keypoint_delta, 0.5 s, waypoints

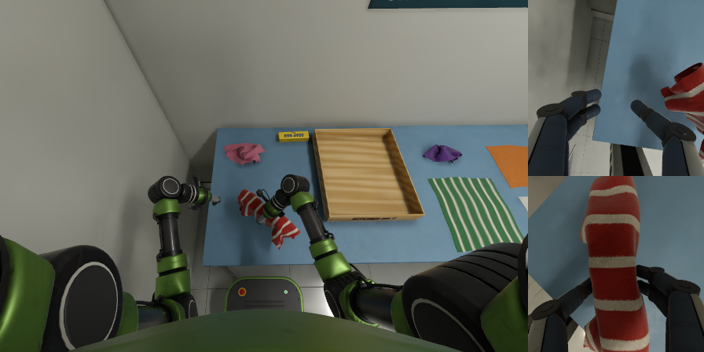R 6 866 320, -24 95 19, 62 0 78, 46, tips 0 -32 145, 12 32 146, -12 32 146. L -228 821 338, 1 99 17, 99 -3 13, 40, tips 0 29 146, 12 -28 147, -12 -28 147. Base. Head 0 60. Camera 993, 0 87 49, 100 0 0

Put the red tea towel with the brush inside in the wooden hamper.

R508484495514501534513500494t500517496i500485497m500486497 L500500500504500500495500499t500500500i500500500m500499500 B500500500 E500500
